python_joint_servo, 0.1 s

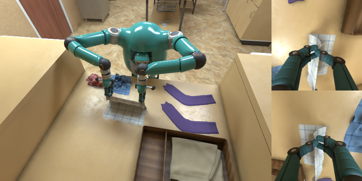R joints 103 67 -81 117 86 -78 -107, 470 -166 113, 22 0 -97, -97 0 -22, 0, tips 0 -4 142, 12 6 144, -12 6 145. L joints 108 50 -82 108 -94 80 82, 479 64 112, 23 0 -97, 97 0 23, 0, tips 0 3 142, 12 -5 145, -12 -4 145. Torso joints 459. Base. Camera 1015 179 878, -62 -17 -77, -21 98 -5
right.servo_j([1.798, 1.175, -1.408, 2.044, 1.509, -1.365, -1.862])
right.gripper.move(0.000)
right.move_thumb(0.000, -0.004, 0.142)
right.move_index(0.012, 0.006, 0.144)
right.move_middle(-0.012, 0.006, 0.145)
left.servo_j([1.886, 0.870, -1.437, 1.883, -1.633, 1.394, 1.431])
left.gripper.move(0.000)
left.move_thumb(0.000, 0.003, 0.142)
left.move_index(0.012, -0.005, 0.145)
left.move_middle(-0.012, -0.004, 0.145)
torso.move(0.459)
base.move(0.000, 0.000, 0.000)

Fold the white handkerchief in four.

right.servo_j([1.774, 1.169, -1.421, 2.036, 1.382, -1.315, -1.842])
right.move_thumb(0.000, 0.010, 0.134)
right.move_index(0.012, -0.007, 0.138)
right.move_middle(-0.012, -0.007, 0.138)
left.servo_j([1.878, 0.856, -1.466, 1.867, -1.754, 1.353, 1.451])
left.move_thumb(0.000, -0.012, 0.133)
left.move_index(0.012, 0.010, 0.138)
left.move_middle(-0.012, 0.009, 0.138)
